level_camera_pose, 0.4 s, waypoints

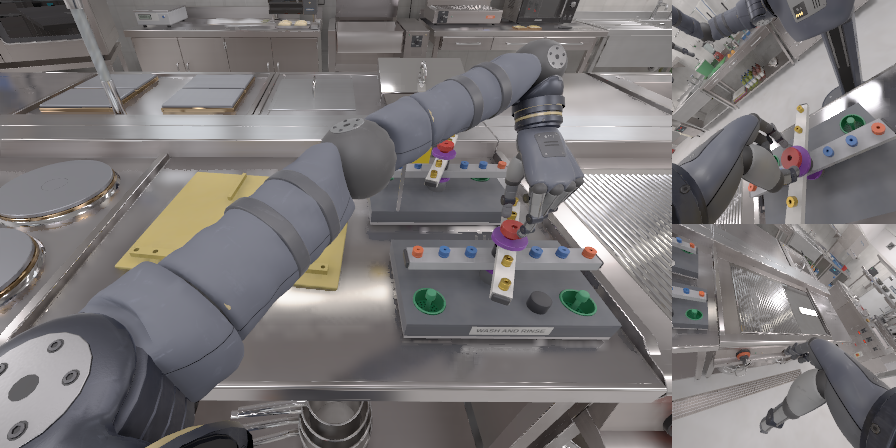R 516 149 3, 0 100 0, 66 0 75, 96, tips 15 -12 123, 21 106 124, 4 106 125, -13 107 122, -28 104 102. L 282 320 399, 0 100 -1, -9 1 100, 20, tips 18 -23 124, 17 -71 126, 7 -45 63, -10 -43 56, -22 -42 51. Base. Head 41 39. Camera 499, 0 64 77, 100 0 0
R629537251500600500566500575096t500500500i500500500m500500500r500500500l500500500 L571580350500600499491501600020t500500500i500500500m500500500r500500500l500500500 B500500500 E500500

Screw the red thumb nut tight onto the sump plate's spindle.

L561563347500600499491501600031t498508500i499492500m500501508r500503508l501502507
